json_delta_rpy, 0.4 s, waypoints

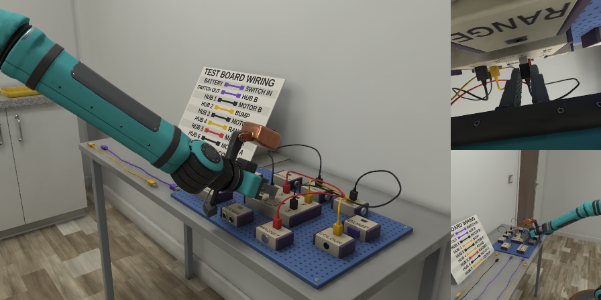R 547 -536 824, 78 -44 -45, 50 87 0, 14. Camera -285 -760 1199, 88 35 -31, 37 -93 0

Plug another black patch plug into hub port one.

{"arm": {"position": {"x": 0.4, "y": 0.2, "z": -4.2}, "rotation": {"roll": 0.3, "pitch": 0.3, "yaw": -0.1}, "grip": 0.10}}
